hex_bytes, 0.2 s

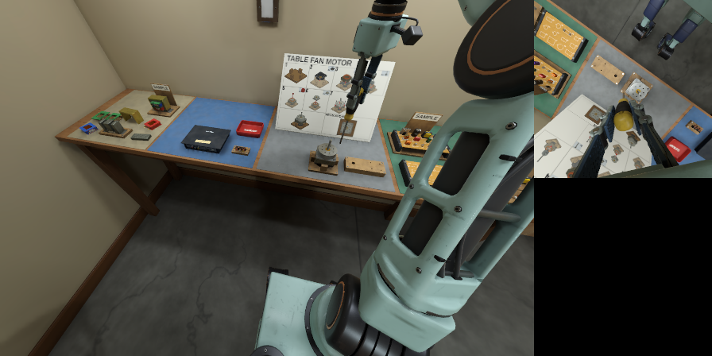R 264 269 519, 5 100 1, -80 4 -60, 31. Base. Camera 522, 0 78 63, 100 0 0

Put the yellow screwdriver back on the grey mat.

7F772A80689A8BC67DFFF800800800
